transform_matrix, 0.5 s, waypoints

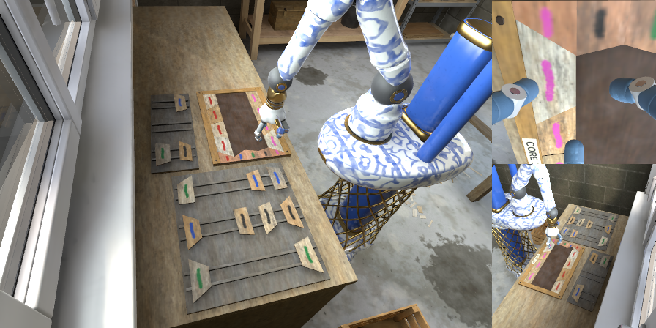R 356 -140 52, -4 -13 -99, 86 -50 3, 66, tips 0 -41 147, 36 20 147, -35 21 146. Base. Camera 702 587 781, -23 -61 -76, -96 25 10
matrix: 0.503 0.863 -0.045 0.356 0.854 -0.504 -0.128 -0.140 -0.133 0.026 -0.991 0.052; gripper: 0.066; thumb: 0.000 -0.041 0.147; index: 0.036 0.020 0.147; middle: -0.035 0.021 0.146
base: 0.000 0.000 0.000

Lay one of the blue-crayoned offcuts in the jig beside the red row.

matrix: 0.514 0.858 -0.004 0.374 0.858 -0.514 -0.018 -0.010 -0.017 0.006 -1.000 0.043; gripper: 0.067; thumb: 0.000 -0.042 0.147; index: 0.036 0.021 0.147; middle: -0.036 0.021 0.146
